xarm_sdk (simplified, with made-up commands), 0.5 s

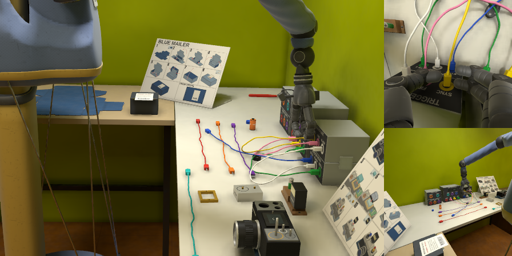R 802 -425 104, 4 -22 -98, 15 97 -21, 24, tips 0 -24 158, 15 23 160, -15 23 160. Base. Camera 90 -1874 640, 21 93 -31, 98 -22 3
arm.set_servo_cartesian([801.7, -424.8, 104.2, -168.0, 4.1, 171.9])
arm.set_gripper_position(134)
arm.move_thumb(0.0, -23.7, 158.2)
arm.move_index(15.2, 22.8, 160.4)
arm.move_middle(-15.2, 22.8, 160.3)
base.move(0.0, 0.0, 0.0)

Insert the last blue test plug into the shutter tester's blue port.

arm.set_servo_cartesian([729.4, -389.5, 149.9, -168.8, 4.3, 178.5])
arm.set_gripper_position(144)
arm.move_thumb(0.0, -24.7, 159.2)
arm.move_index(15.2, 23.8, 160.4)
arm.move_middle(-15.2, 23.8, 160.3)
